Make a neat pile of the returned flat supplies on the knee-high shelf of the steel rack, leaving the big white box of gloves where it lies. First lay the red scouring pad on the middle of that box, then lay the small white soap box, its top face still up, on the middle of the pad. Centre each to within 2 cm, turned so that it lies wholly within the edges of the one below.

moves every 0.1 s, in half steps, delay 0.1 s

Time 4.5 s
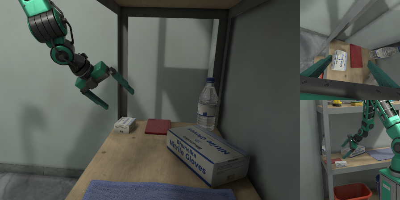C515 R471559451557567548582449473128e386424417

R566538508527494524500
R569536508523492525500e582578471
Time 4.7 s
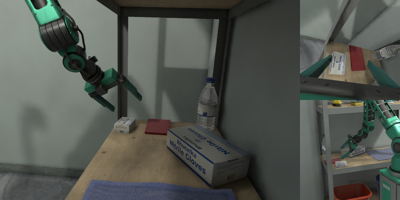C515 R479564452550567556587460470128e395432413

R572534509520490528500
R573532507518490529500
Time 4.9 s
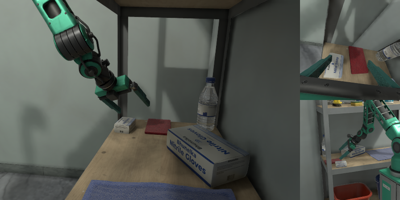C515 R485567453543567561590468470128e400436411

R568528507514490527500
R566524505510490525500
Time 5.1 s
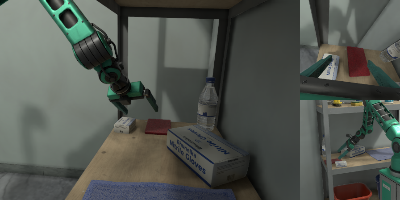C515 R492570454533567566594481472128e408445406

R556518506509490521500
R549516504505492516500
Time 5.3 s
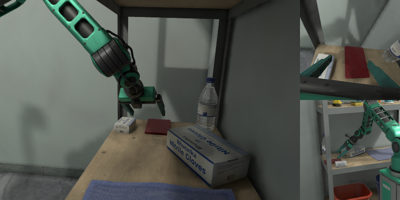C515 R499573455524568569597491476128e415455402

R537510501503494513500
R527504501502496509500
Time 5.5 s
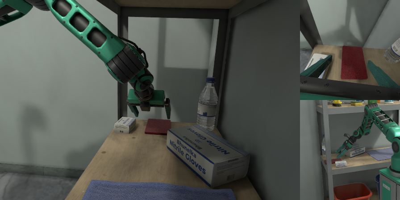C515 R504575455518568571598497479128e419464398

R516502497501498504500
hold
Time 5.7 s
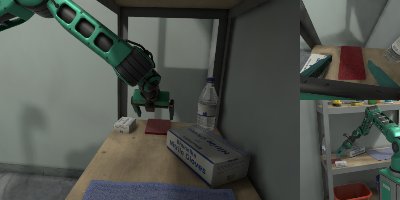C515 R507575455514568571598500480128e422471395

R502498499
hold
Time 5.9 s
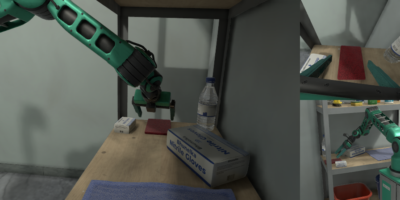C515 R507575455514568572598500480128e422471395

hold
hold
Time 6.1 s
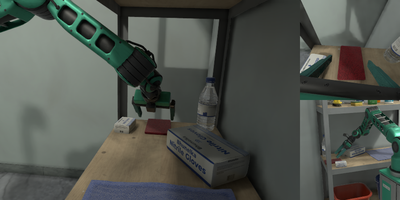C515 R507575455514568572598500480128e422471395

hold
R500498497
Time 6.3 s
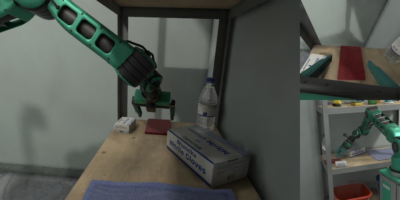C515 R507575455515568572598500480128e422471395

hold
hold
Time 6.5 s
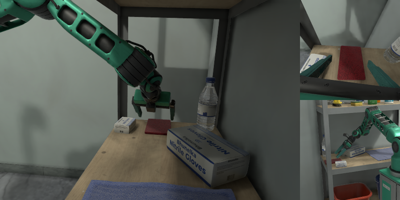C515 R507575455515568572598500480128e422471395

R502500499
R504506505498496501500
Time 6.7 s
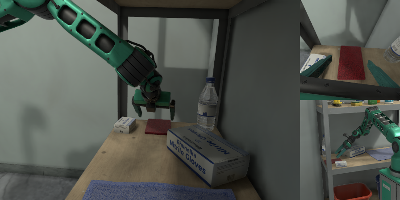C515 R507575455515568572598500480128e422471395

R506512511496494501500
R511522520493490501500
